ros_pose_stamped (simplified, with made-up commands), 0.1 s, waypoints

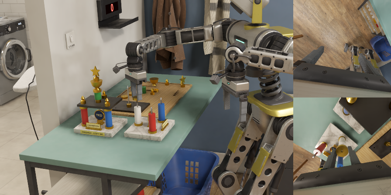R 537 -131 161, 0 0 -100, 27 -96 0, 37. L 308 351 229, 0 0 -100, 0 -100 0, 110. Base. Camera 937 1616 793, -23 -91 -34, -96 26 -5
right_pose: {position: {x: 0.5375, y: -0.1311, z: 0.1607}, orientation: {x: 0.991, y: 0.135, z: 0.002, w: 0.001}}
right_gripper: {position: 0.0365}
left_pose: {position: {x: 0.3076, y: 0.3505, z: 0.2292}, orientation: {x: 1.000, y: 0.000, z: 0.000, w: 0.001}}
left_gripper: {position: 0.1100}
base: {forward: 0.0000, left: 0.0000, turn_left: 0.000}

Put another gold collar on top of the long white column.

right_pose: {position: {x: 0.5375, y: -0.1311, z: 0.1507}, orientation: {x: 0.991, y: 0.135, z: 0.001, w: 0.000}}
right_gripper: {position: 0.0266}
left_pose: {position: {x: 0.3073, y: 0.3513, z: 0.2293}, orientation: {x: 1.000, y: 0.000, z: 0.000, w: 0.001}}
base: {forward: -0.0001, left: 0.0000, turn_left: 0.000}
